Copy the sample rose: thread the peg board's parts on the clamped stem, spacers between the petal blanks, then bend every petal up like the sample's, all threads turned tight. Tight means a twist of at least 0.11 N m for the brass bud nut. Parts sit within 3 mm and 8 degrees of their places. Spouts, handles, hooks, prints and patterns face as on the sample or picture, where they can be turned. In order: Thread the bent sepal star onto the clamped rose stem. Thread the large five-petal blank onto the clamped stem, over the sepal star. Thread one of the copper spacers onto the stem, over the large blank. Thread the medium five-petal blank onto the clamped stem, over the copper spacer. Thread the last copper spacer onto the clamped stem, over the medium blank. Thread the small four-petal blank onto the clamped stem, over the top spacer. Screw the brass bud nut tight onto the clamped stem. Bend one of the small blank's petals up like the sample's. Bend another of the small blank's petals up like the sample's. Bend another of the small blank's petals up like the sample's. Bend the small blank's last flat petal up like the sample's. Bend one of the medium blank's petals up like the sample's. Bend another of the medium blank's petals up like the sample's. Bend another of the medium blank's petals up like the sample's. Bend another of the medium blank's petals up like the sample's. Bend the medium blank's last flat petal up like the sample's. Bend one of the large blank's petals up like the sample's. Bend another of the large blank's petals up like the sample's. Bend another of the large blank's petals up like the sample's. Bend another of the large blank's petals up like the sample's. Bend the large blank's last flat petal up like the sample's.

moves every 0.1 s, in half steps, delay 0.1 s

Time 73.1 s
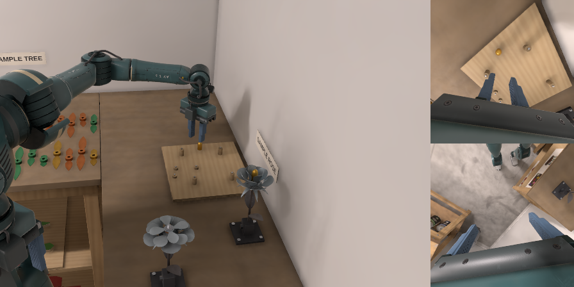C534 R430643359501600500547500588110e368600317 L494706565500600498579499439032e419645558

L506532544502492499500
L506520527502496499500
L503510512
hold
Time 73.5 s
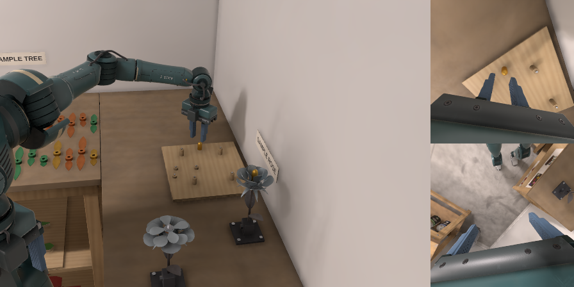C534 R430643359501600500547500588110e368600317 L495712574500600499583499444032e423644557

L500500500
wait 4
L502500499
hold
hold
hold
L504508499
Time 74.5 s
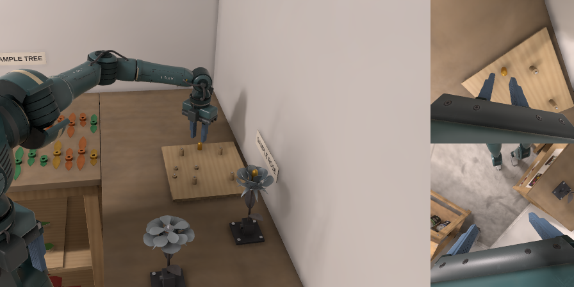C534 R430643359501600500547500588110e368600317 L495712574501600499583499444032e423644557

L508518502
L508530502
L507536500
L504530502
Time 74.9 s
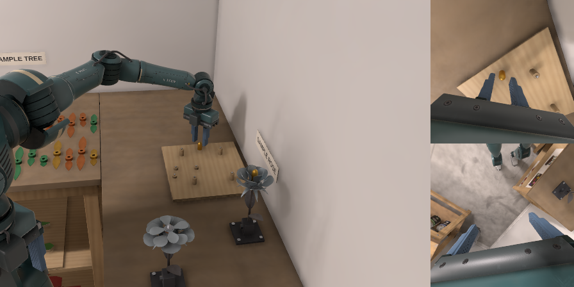C534 R430643359501600500547500588110e368600317 L497717574501600499582499443032e426643556

L501520502500500500476
L500510500
L500504500
L500502500
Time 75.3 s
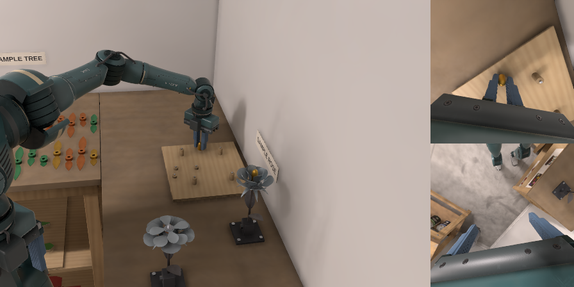C534 R430643359501600500547500588110e368600317 L497721574500600499583499444016e428643555

hold
hold
L500488500
L500472500
L498450497
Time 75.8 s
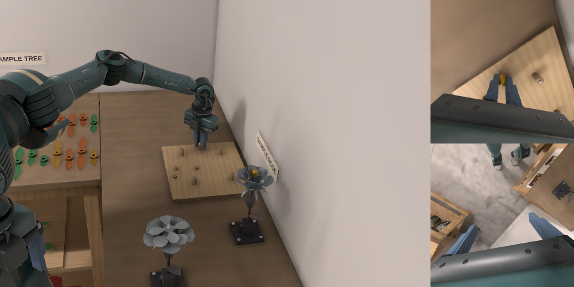C534 R430643359500600500547500588110e368600317 L497720574501600499582499443015e428643555

L497432488
L496432462500498500500
L493442430e471508508
L489454403498498501500e477510506
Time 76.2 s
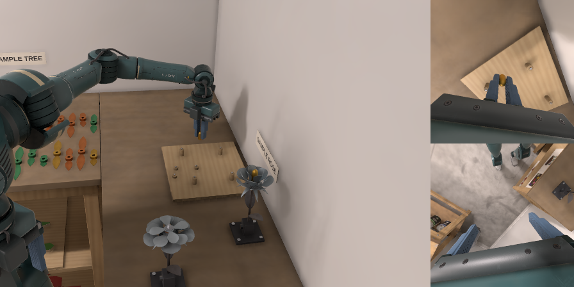C534 R430643359500600500547500588110e368600317 L497707570501600499583499444015e423643557

L487460385498496501500e485508503
L486462381
L487460378498498501500
L487462378498496501500
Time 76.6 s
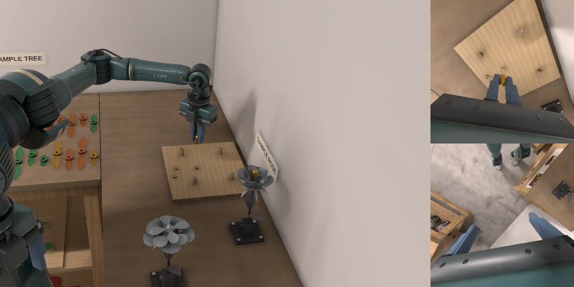C534 R430643359501600500547500588110e368600317 L494697547501600500584499446015e419644558

L487462375e529494492
L487462375498498501500e543490488
L488462377498496501500e549486483
L486462376
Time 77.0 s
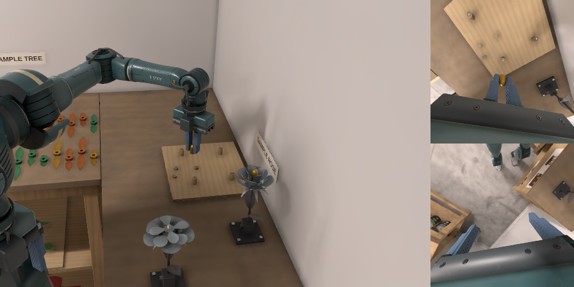C534 R430643359500600500547500588110e368600317 L491689521501600500585499448015e425642557

L487460378498498501500
L485462379498498501500
L487460378498496501500
L487462378
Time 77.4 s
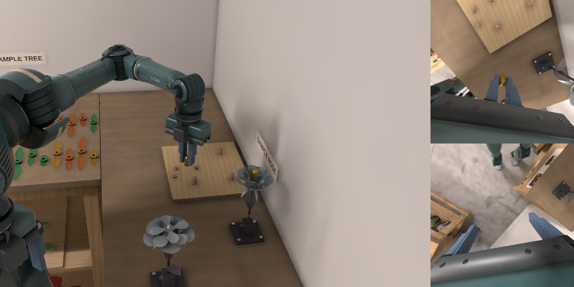C534 R430643359500600500547500588110e368599317 L488680494501600500586499449015e439636551

L487464378500498500500
L487472390500498500500
L489478399
L491486412497498499500
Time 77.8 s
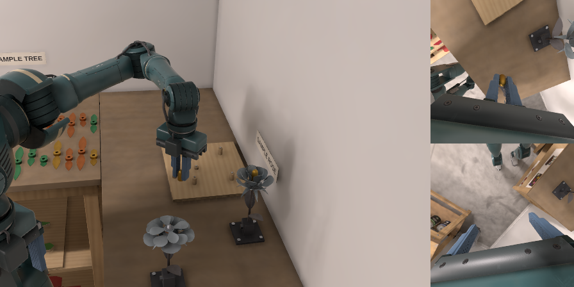C534 R430643359500600500547500588110e368599317 L485673468501600500587500451015e456627537

L491490416497496499500e540470438
L491494419e536470436
L492494418
L492498421
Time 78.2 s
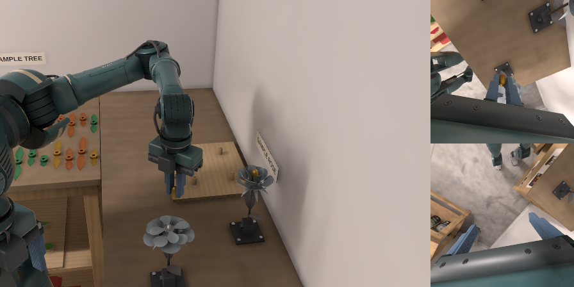C534 R430643359500600500547500588110e368600317 L483670450500600499588499453015e465621523

L492502425500498500500
L495502443
L496500462
L498500482
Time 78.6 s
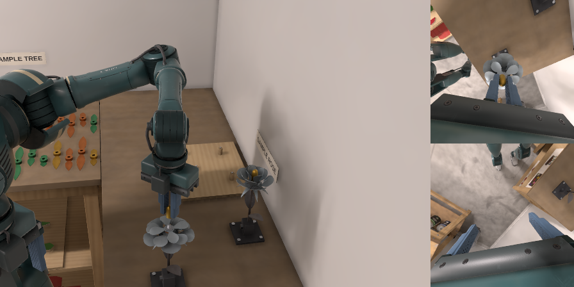C534 R430643359501600500547500588110e368600317 L481671434500600500589500454015e471618509

L499500496
hold
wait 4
L498500501
hold
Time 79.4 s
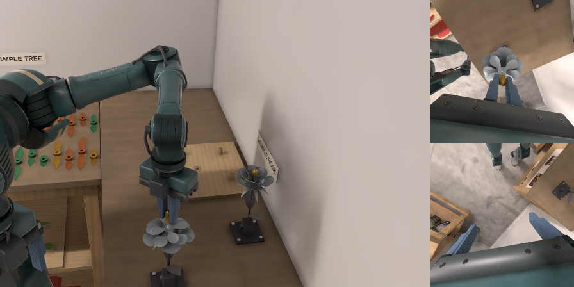C534 R430643359501600500547500588110e368600317 L481671432500600499589500454015e472617507

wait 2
L499502503
L501506504
L503508505
L503510505
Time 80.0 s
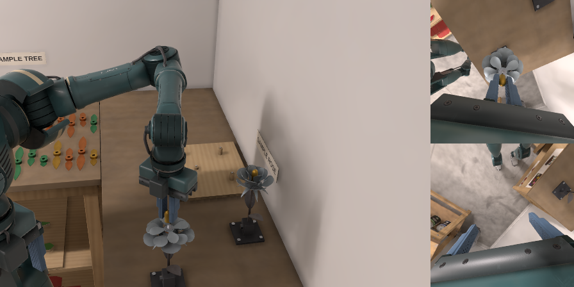C534 R430643359501600500547500588110e368600317 L481671432500600499589499454015e472618507

L502510503
L498512501
L498514501
L500512500
